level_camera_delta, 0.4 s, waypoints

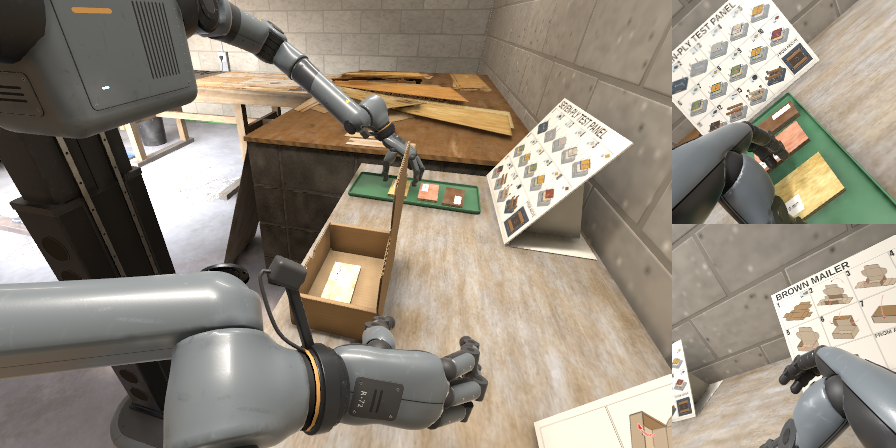R 98 300 234, 42 47 78, 88 0 -47, 70, tips 17 4 124, 28 90 125, 6 90 125, -16 90 121. L 198 412 910, 1 100 -1, -95 1 32, 72, tips 17 -3 123, 28 -91 125, 6 -91 125, -13 -40 67. Base. Camera 454, 0 53 85, 100 0 0

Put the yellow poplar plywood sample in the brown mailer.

R500500500500500500499t500500500i500500500m500500500r500500500 L501526500500500500500t500500500i499500500m500500500r500500500 B500500500
